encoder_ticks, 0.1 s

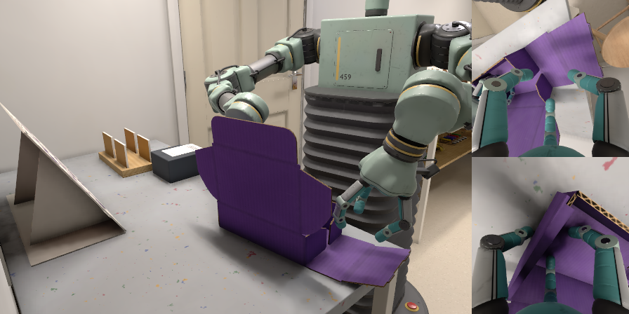R joints 73 15 -83 76 107 -106 4, 553 -53 17, 0 1 -100, 2 100 1, 64, tips 0 -40 147, 35 20 146, -34 20 146. L joints 66 39 -58 82 121 -110 -19, 560 214 91, 0 -34 -94, 3 94 -34, 64, tips 0 40 147, 35 -20 147, -35 -20 146. Torso joints 369. Base. Camera 1122 420 416, -70 -63 -33, -66 75 -3
2878,2219,1104,2908,3268,843,2098,64,0,-40,147,35,20,146,-34,20,146,2795,2497,1389,2986,3421,793,1837,64,0,40,147,35,-20,147,-35,-20,146,369,0,0,2048

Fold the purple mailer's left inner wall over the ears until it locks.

2868,2211,1097,2896,3253,847,2095,72,0,-40,146,36,25,149,-41,26,148,2765,2530,1402,2952,3408,793,1768,64,0,40,147,35,-20,147,-34,-20,146,368,0,0,2048
